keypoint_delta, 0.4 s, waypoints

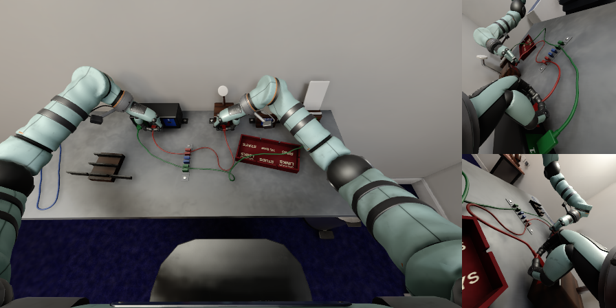R -27 484 380, -27 96 4, -95 -26 -16, 1, tips 16 28 89, 15 46 92, 6 38 53. L -261 487 378, 0 100 0, -100 0 4, 0, tips 17 -33 89, 16 -43 91, 5 -38 53. Base. Head 0 50. Camera 514, 0 86 51, 100 0 0

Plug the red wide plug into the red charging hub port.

R489500488517500525525505528t502521488i506478480m500500500 L500500501500500499500500499t501480487i504518486m500499499 B500500500
